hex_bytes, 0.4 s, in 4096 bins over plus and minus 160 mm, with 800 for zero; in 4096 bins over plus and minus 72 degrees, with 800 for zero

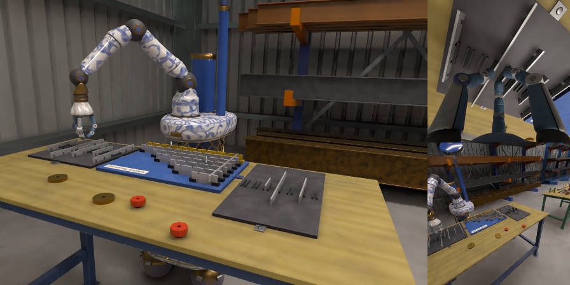R -565 288 1268, 1 100 0, 92 0 -38, 19, tips 0 -18 147, 15 9 146, -15 9 146. Base. Camera 1207, 1 23 97, 100 -3 0

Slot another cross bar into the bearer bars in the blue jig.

7FC7E38727F8805800DE4800800800800800800800800800800800800
